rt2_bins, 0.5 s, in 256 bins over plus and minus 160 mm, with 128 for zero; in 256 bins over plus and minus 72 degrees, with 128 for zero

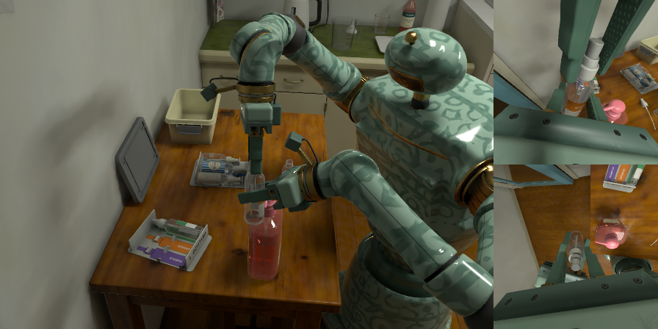R 577 25 1122, 13 28 -95, -34 -89 -31, 33. L 589 36 1062, 58 -64 -50, -81 -53 -26, 36. Base. Camera 883 604 1618, -36 -71 -60, -90 44 1

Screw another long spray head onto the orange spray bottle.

0 128 128 128 100 109 238 178 128 128 128 128 128 128 178 128 128 128
